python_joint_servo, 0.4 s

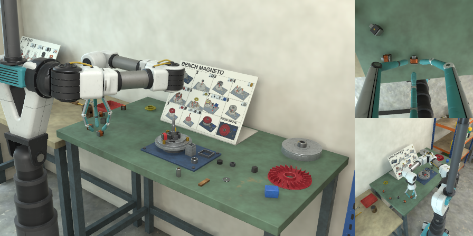R joints 88 33 -87 123 -95 92 43, 350 -34 43, 0 0 -100, -70 -72 0, 39, tips 0 -26 199, 22 13 199, -22 13 199. Torso joints 319. Base. Camera -922 -1222 791, 79 49 -38, 53 -85 1
arm.servo_j([1.528, 0.582, -1.524, 2.141, -1.651, 1.614, 0.758])
arm.gripper.move(0.039)
arm.move_thumb(0.000, -0.026, 0.199)
arm.move_index(0.022, 0.013, 0.199)
arm.move_middle(-0.022, 0.013, 0.199)
torso.move(0.319)
base.move(0.000, 0.000, 0.000)

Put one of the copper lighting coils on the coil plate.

arm.servo_j([1.504, 0.580, -1.545, 2.143, -1.688, 1.595, 0.764])
arm.gripper.move(0.023)
arm.move_thumb(0.000, -0.017, 0.199)
arm.move_index(0.015, 0.009, 0.199)
arm.move_middle(-0.015, 0.008, 0.199)
